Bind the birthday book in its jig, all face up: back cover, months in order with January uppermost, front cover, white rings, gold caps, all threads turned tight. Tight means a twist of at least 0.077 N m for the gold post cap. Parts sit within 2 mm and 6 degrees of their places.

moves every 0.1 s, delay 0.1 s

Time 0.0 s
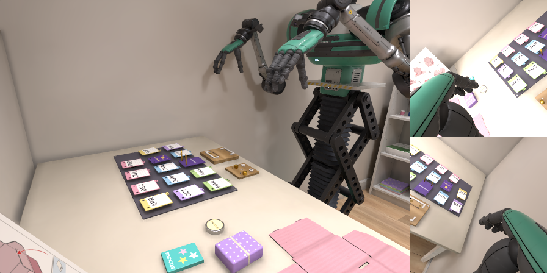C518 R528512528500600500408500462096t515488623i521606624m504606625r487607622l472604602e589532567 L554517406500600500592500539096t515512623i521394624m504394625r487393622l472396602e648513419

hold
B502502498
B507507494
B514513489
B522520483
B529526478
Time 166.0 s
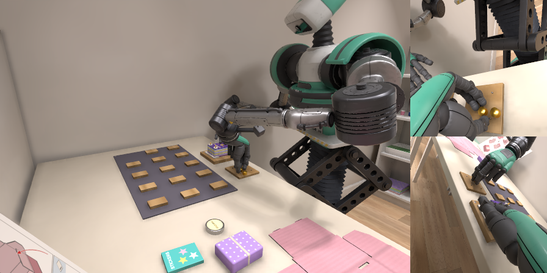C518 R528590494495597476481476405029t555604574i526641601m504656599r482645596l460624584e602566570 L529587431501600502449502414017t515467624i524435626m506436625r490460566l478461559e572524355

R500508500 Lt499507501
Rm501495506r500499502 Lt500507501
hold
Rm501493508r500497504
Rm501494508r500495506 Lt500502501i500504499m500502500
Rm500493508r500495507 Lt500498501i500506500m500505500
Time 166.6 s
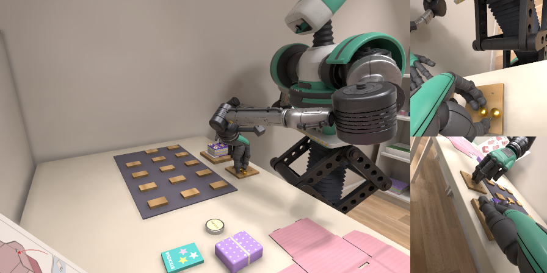C518 R528592494494596474481474405031t555604574i526641601m504658596r482648593l460624584e604567568 L529587431501600502449502414021t515471624i524435626m506435625r490460566l478461559e572524355

Rm500492509r500494507 L500501499t500497501
Rm500492510r500493508 L500501500t500496500i500505500m500505500
Lt500495500m500504500
Rm501491510 Lt500498500m500501500
Lt501492498i499504499m500502499r500500499l501500499
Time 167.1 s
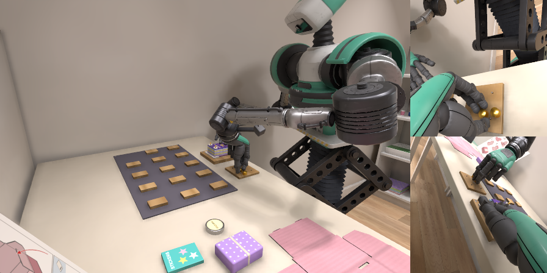C518 R528591494494596474481473406030t555604574i526641601m504657598r482647596l460624584e604567568 L529587431500600502449502414012t515469625i524442626m506442625r490460566l478461559e572524355

Rm501491510 Lt501486496i499506498m500505498r500500497l501500497
Rm501489512r500494507 L500500500t501484494i499508497m500507497
L500494500t501485495r500500497l501500497
Rm500488513 L500486500t501487496r500500497
Rm500488513r500493507 L500482500r500500497l500500498
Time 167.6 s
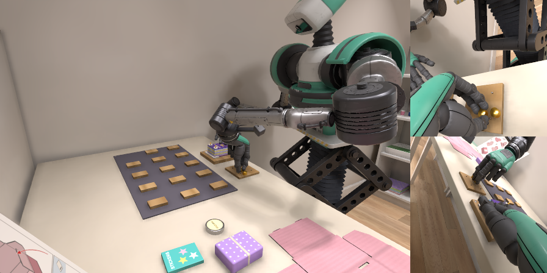C518 R528591494494596473481473406029t555604574i526641600m505656599r482646597l460624584e605567568 L529586431501600502449502414006t515465624i524444625m507443625r490460563l479461556e572523355

R501505502m500487513 L500483500500500499500r500500497l500500498
Rr500494505 L500489500
Rr500494506 Lr500499497l500499498
Rm501487512
hold
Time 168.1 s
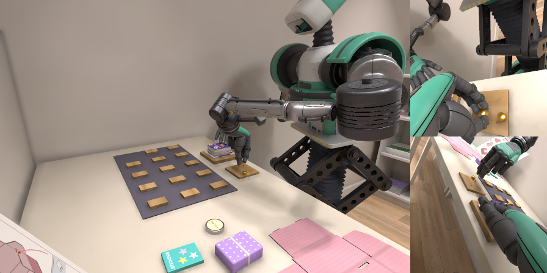C518 R528591494494596473481472406029t555604574i526641600m504654601r482644597l460624584e605567568 L530579431501600502449503414006t515465624i524445625m507443625r491460559l479460553e572522354

Rm501487513 Lt502487496r499499499l500499499
Rm501487513
L498500501
Rm501486513 Li498507498m499507497r500498499l500499499
Rm501486514
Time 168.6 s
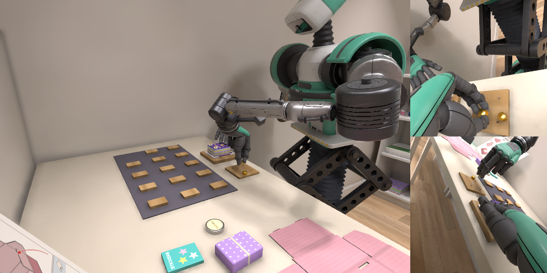C518 R528591494494596473481472406029t555604574i526641600m504654601r482644598l460624584e605567568 L529580431501600502449503414006t515465624i524445625m507443625r490459557l478459552e572522354

hold
hold
L497498503500493500500
Rm501485514 L495495508500484500500
L492490514500471500500t502488496m500506497e510492492
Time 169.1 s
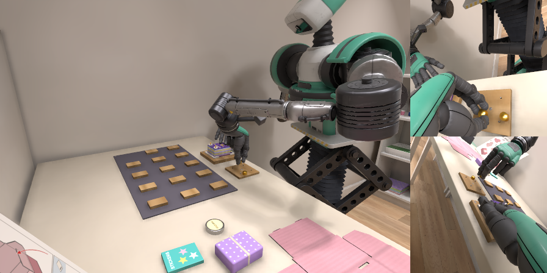C518 R528591494494596473481472406029t555604574i526641600m504654601r482644598l460624584e605567568 L528579432501600502454502411006t515465624i524445625m506443625r490457556l478458551e572522354

L489486518500460500500e512488491
Rr501495506 L487483521500454500500i498506497
Rm502485514 L486483522501453500500
Rr501496505 L487486520501455500500
L489490518500456500500t501487496i498507497
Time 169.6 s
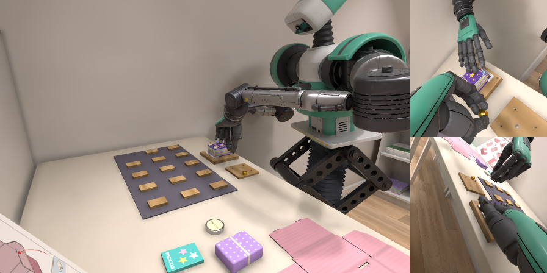C518 R528591494493596473481472406029t555604574i526641600m504654602r482644598l460624584e605567568 L523572441500600502525502403006t516465624i524444625m506443625r490457556l478458551e577517351

Rr501496504 L490493517500456501500
L490497517500456501500i499507498
Rm501485514r500496504 L490499516500455501500
L490500516500452500500
L489500516500450501500
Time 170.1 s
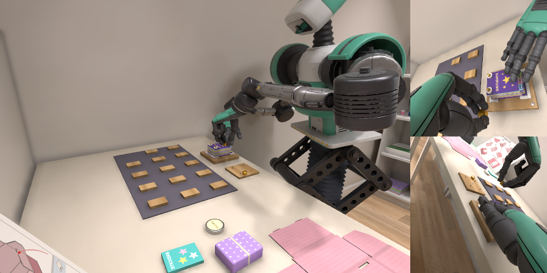C518 R528591494493596473481472406029t555604574i526641600m504654602r482644598l460624584e605567568 L518569450499600502586502449006t515465624i524445625m506443625r490457556l478458551e571517355

L489500516499450501500
L489500516499450501500
Rr500497504 L489500516499450500500e460514560
L490500516499451500500e464498561
Rr501496504 L490500516499451500500e467480561
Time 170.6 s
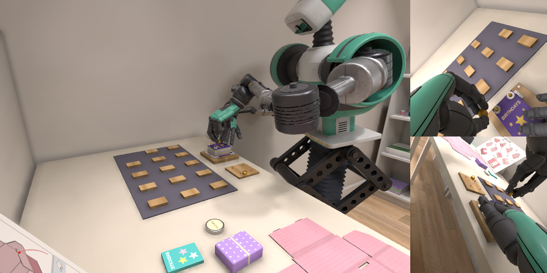C518 R528591494493596473481472406029t555604574i526641600m504654601r482645598l460624584e605567568 L512570458498600501594502534006t515465624i524445625m506443625r490457556l478458551e550526378

Rm501484515r501493507 L489499516499451500500e472465561
Ri500502497r501494505 L489500516499450500500e480460558
Rr500497502 L490499515499451500500e488462555
L491499514500454500500e494472550
Rr500497503 L492502512500462500500e498486539
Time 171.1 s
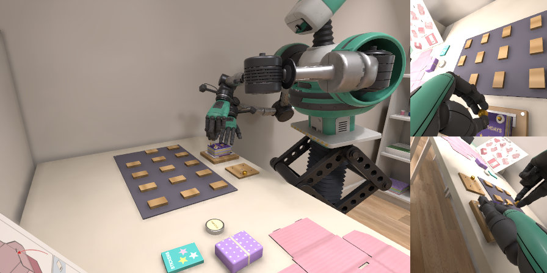C518 R528591494494596473481472406029t555604574i526641601m504654602r482644598l460624584e605567568 L507570466498600498534502594006t515465624i524445625m506443625r490457556l478458551e538510408

Rr501496504 L494507508500474499500e500499525
L497510504500487499500
L499507501501495500500
Rr501496505
hold
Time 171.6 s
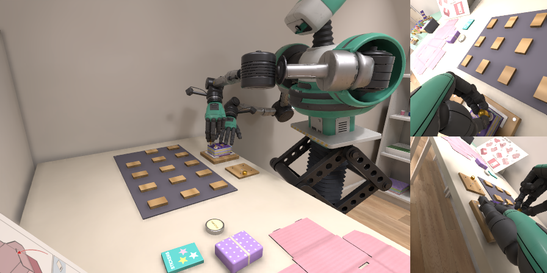C518 R528591494494596473481472406028t555604574i526641601m504654601r483644598l460624584e605567568 L506573469499600498502502600006t515465624i524445625m506443625r490457556l478458551e537509420

hold
Rm501483515r500498503 L498501502500501500500
L498502503
L499503503
Rr500497503 L500504501
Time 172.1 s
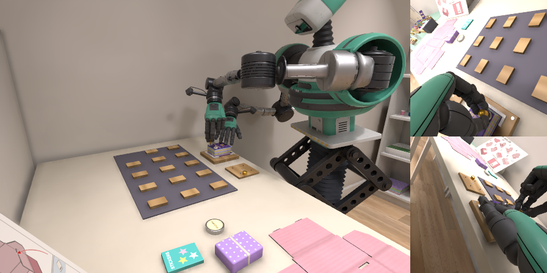C518 R528591494494596473481472406028t555604574i526641601m504654601r482645598l460624584e605567568 L505573469499600498502502600006t515465624i524445625m506443625r490457556l478458551e537509420

Rm501483516r500496504 L500504500
Rr500497503 L500504500500503500500e500506499
Rr500498502 L500505500500513500500e500506492
L500504499500527499500e500509482
Rm502483516r501498502 L500504499500543500500e500508472
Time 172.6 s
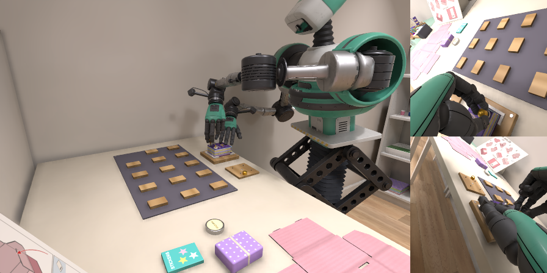C518 R528591494494596473481472406029t555604574i526641601m504654601r482645598l460624584e605567568 L505574470499600498515502599006t516466624i524445625m506444624r490457556l478458551e537510419

L499504499500554500500
L500503499500559500500
Rm501483515 L500500499500560500500t500489497i498507498m500506498e507479453
Rm501484515r500498502 L500500498500560500500m500505498
L500500498500560500500t499488496i498507497m500504498e517483447
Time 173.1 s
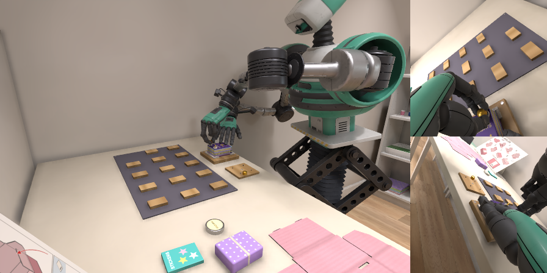C518 R528591494494596473481472406028t555604574i526641601m505654602r483645598l460624584e605567568 L505575469498600500590502544005t516465624i524445625m506444624r490457556l478458551e539507401

Rm501483515 L500500498500561500500t499490497i498505498m500503499
Rm501483515 L500500498501560500500t499493498i499504498m500502500e523489454
L500500498501554500500t499494498
Rm501483515 L500501498501548500500t498495498m500502499r500500501l500501501e515487478
L499501498501543500500t498496499r500501501
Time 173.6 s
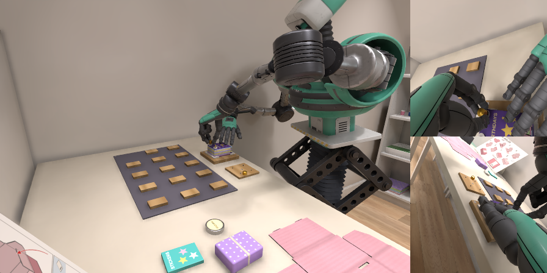C518 R528591494494596473481472406028t555604574i526641601m505654602r483644598l460624584e605567568 L506575469498600501584502446006t516465624i524444625m506443625r490457556l478458551e548501378

L499500498501538500500t499495498m500504498r500501501
L499500498501533500500t500491497i498507497m500506497
L498500499500530500500t500489497i498508497m500507497r500499500e500517496
L498500500500532499500t500488497r500499499e499541494
L498499499501538499500i498508497l500499499e498556499
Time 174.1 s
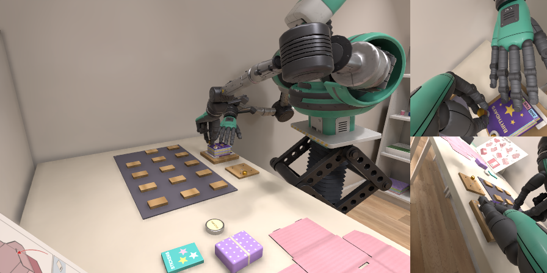C518 R528591494494596473481472406028t555604574i526641601m505654602r483645597l460624584e605567568 L506575469498600502536502407006t515465624i524445625m506443625r490457557l478459552e550498374

Rr500498503 L498499499501542499500e495556510
Rm501483516 L498500499500547500500t500490497i498507498m500505498
Rr500498502 L498500499500554500500t500492497i498506498m500504498
Rr500499501 L498499500500559499500t500494498i498505498
Rr500498502 L498500500500561499500t499496499m500503499e477501559
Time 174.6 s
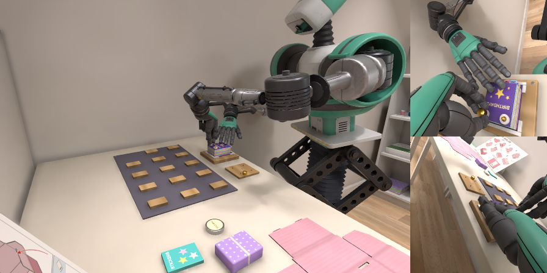C518 R528591494494596473481472406029t555604574i526641600m504654602r482645598l460624584e605567568 L505575468500600502455502411006t515465624i524444626m507442625r490457556l478458551e546520382

Rm501482516r500498502 L499500501500561499500i499505498r500500501l501501501e481491563
L499499501499560500500t500494498i499507498m499505498
L498499501499560500500t500493498e493489562
L499500501498560500500r500500499
Rr500499502 L499499501498554500500i498505498l500499499
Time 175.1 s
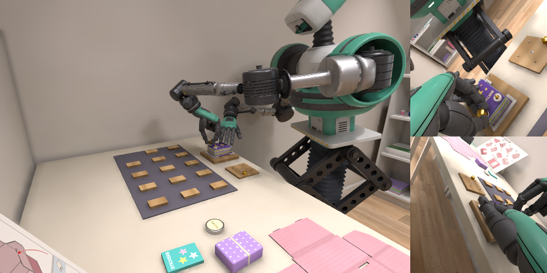C518 R528591494494596473481472406028t555604574i526641600m504653602r482644598l460624584e605567568 L505575469502600502400502497006t515465624i524445626m506443625r490457557l479459552e538518412

L499499500498543500500e501489528
L499499500499528500500t500494498m500503499
Rr500499501 L499499500499513500500i499505498r500500501l500500501
Lm500504498
Rr500500499 Lt500493498i499506498
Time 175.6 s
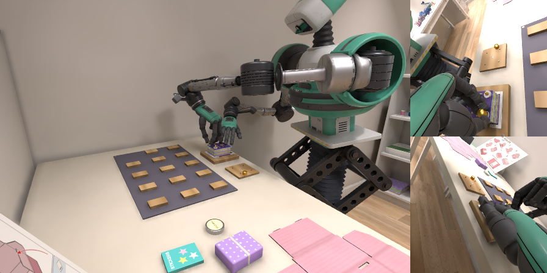C518 R528591494494596473481472406028t555604574i526641600m504653602r482645598l460624584e605567568 L505575469502600499413502550007t515465624i523445625m506443625r490457557l478458551e538514425

Rr500499500 Lt500491498m500505498r499500499
Rr500499501 Lt500492498l500500499
Lt500497499i499502499m500502499r500500499
Rr500498502 Lt500501500i500499500m500499500r501500501l500500501
Lt500501500i500499500l500500501
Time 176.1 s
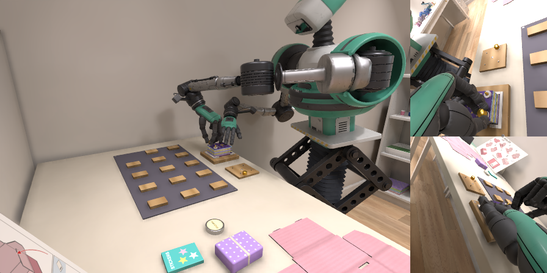C518 R528591494494596473481472406029t555604574i526641600m504654602r482645597l460624584e605567568 L505575469502600499413502549007t515466625i524444625m506442625r490457556l478458551e538514425

Rr500499501 Lt500502500i500498500m500498500
Rr500498502 Lt500503500i500498500m500498500
Lt500505500i500495500m500496500
Lt500503500i500494500m500495500r499501502l500500501
Rr501498503 Lm501497500r500503504l501502504
Lr500501503
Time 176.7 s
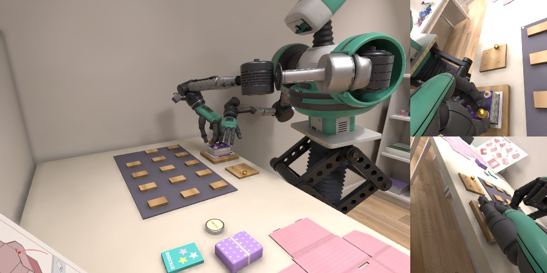C518 R528591494494596473481472406029t555604574i526641600m504653602r482644598l460624584e605567568 L505575469502600499413502549018t515471625i524438626m506437625r490457558l478458552e538514425

Rr500498502 L500501500500499500500r500500502l501503504
Rr500499501 L499501500500489500500r500500502l501501503
L498501501500476500500
L498501500501460500500r500500502l500500502e498504480
L499500499501448500500r500500502
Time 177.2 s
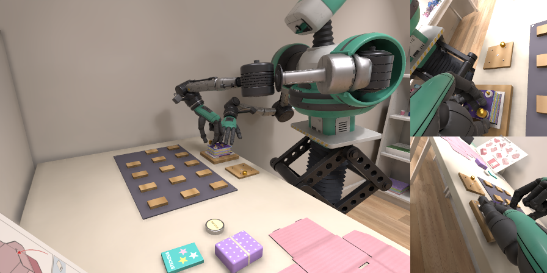C518 R528591494494596473481472406029t555604574i526641600m504653602r482645597l460624584e605567568 L505575469502600499406502535020t515471625i524436626m507436625r490459563l479461558e538515424

L500499498500442500500
L500499498501440499500r500500502e505506440
L500499499501439499500
L501500499501439500500r500501501e517500434
L502500499501439500500
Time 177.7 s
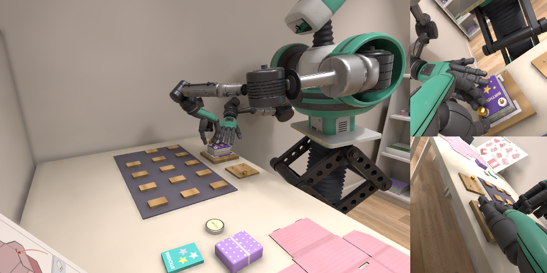C518 R528591494494596472481472406029t555604574i526641600m504653602r482645597l460624584e605567568 L504575469501600501420501440020t515471625i524436626m507436625r490459565l479461559e540518399

L502500499501440500500e524490445
L501499500502447500500
L501499500502455500500e515475472
L501500500501460500500
Rm501482515 L500500500500462500500
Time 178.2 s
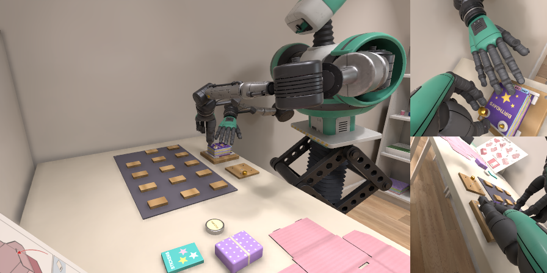C518 R528591494494596473481472406029t555604574i526641600m504653602r482645598l460624584e605567568 L505575468500600502505502400020t515471625i524436626m507436625r490460566l479461559e549512375

L501500501500464500500
L501501501501465500500e502491498
Rm501481516 L501501501501464499500
L500501500500460499500
Rm501480517 L499499501500456500500
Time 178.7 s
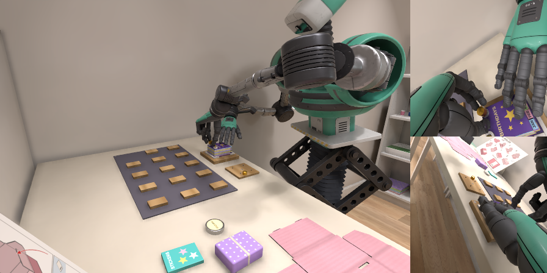C518 R528591494494596473481472406029t555604574i526641600m504653601r482645597l460624584e605567568 L506576468499600502564502423020t515471625i524436626m507436625r490460566l479461559e551503373

Rr500499501 L499499502500450501500
L499500502499444501500e479512536
Rm501480517 L498500502499440500500
L498500502499439500500e478512553
L499501501499439500500
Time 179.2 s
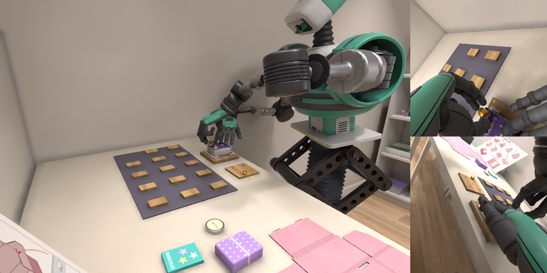C518 R528591494494596473481472406028t555604574i526641600m504653602r482644598l460624584e605567568 L505575469497600501600503503020t515471625i524436626m507436625r490460566l479461559e543509386

Rm501480518 L500500501499439499500e487512555
Rr501500501 L501501501499439498500e490494556
Rm501481518 L500500502499440499500e494490551
Rm501481517 L499499501499446499500e498500540
Rm501481517r499500500 L500500501499457499500e501502528
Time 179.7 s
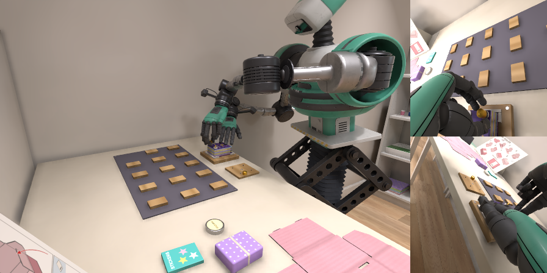C518 R528591494494596472481472406029t555604574i526642600m504654602r483645597l460624584e605567568 L505575469498600499544502590020t515471625i524436626m507436625r490460566l479461559e537511412

Rr500499501 L500500500500472499500e501497518
Rm501482516
Rr500500499 L499500500500497500500
hold
Rr500499500
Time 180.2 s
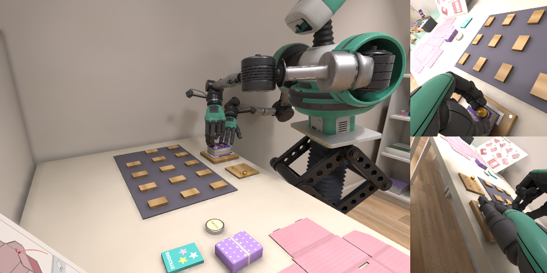C518 R528591494494596472481472406029t555604574i526642600m504654602r483645597l460624584e605567568 L505575470499600498502502600020t515471625i524436626m507436625r490460566l479461559e537511420

Lt500495500i500505500m500504500
Ri500501498r500500501 Lt500494500i500506500m500505500
Ri501502497r500499502 Lt500494500i500506500m500505500
Rm500482516r500500501 Lt500498499i500502499m500501499
Lt501495498i499502499m500503499r500500499l500499499
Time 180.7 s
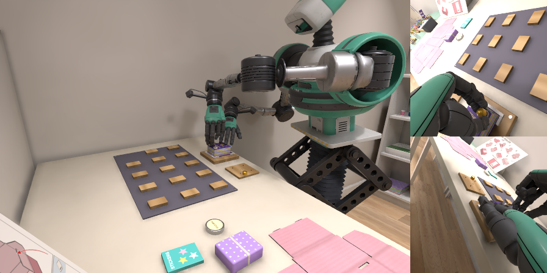C518 R528591494494596473481472406029t555604574i526641600m505654602r483645597l460624584e605567568 L505575469499600498502502600010t515466625i524441626m507440626r490460566l479461559e537511420

Lt501491497i499504499m499504498r500500497l501500497
Rm501481516r500497503 L500500500500504500500i499504499m499505498l501499497
L500500499500516500500t501491498i499504499r500500497e499503491
Rr500498502 L500501499500530499500m500505498r500500497l500500498e499506481
Rr499500499 L500501499500545500500t500491497l500500498
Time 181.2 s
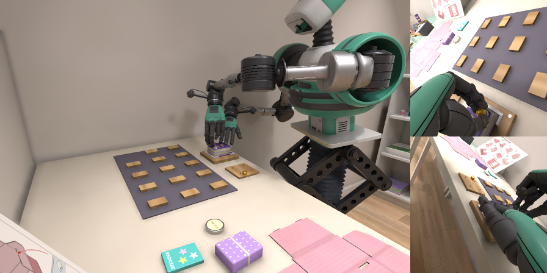C518 R528591494494596472481472406028t555604574i527641600m504653602r483645598l460624584e605567568 L505575470499600498512502599007t516464624i523443625m506441625r491460563l479460556e537511419

L500500498500555500500t499490496i500504498m500505498r500500497l500500498
L500500498500559500500t498488496i500505498l500499498
L500500497500560500500m500505498r500499497l500499498e509479453
Rr501500501 L500500497500560501500t498487496l500499498
Rm501481517 L499500497500560501500i499503499r499499498e518483448
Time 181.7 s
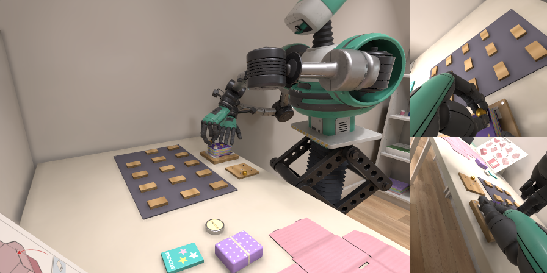C518 R528591494494596473481472406028t555604574i527641600m504653602r482645597l460624584e605567568 L506576469498600500587502549006t516464624i524444624m506442624r491460558l479460553e539506400

L499501497500560500500r499499499l500499499
L498500498500559500500e522489456
Rr500500499 L498500498501553500500
L498501498501548500500i499505498r500498499e514486480
Rr500499501 L498501498501542500500
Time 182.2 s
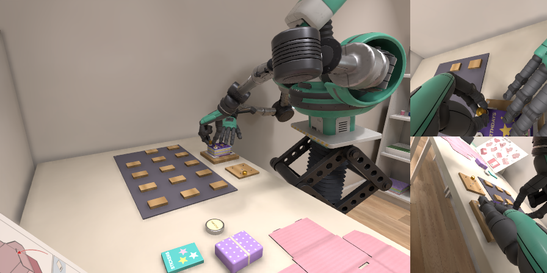C518 R528591494494596473481472406029t555604574i527641600m504654601r482645597l460624584e605567568 L506576469498600501587502450005t516463624i524443625m506442625r490459557l478458551e548499378

L497500499501535500500t497489496
L497500499501530500500
L497500500501529500500e500517495
L497500500501531499500e500542491
L497499500501536499500e498557497
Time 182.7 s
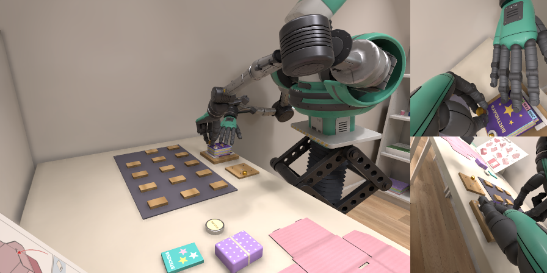C518 R528591494494596473481472406029t555604574i527641600m504654602r482645597l460624584e605567568 L506576468498600502541502409005t515463624i524443625m506442625r490457556l478458551e550497375

Rm502481517 L497499500501540500500e495557508
L497500500500546500500
L497500501500553499500
Rm502481518 L497499502500558499500
L497500502500560499500
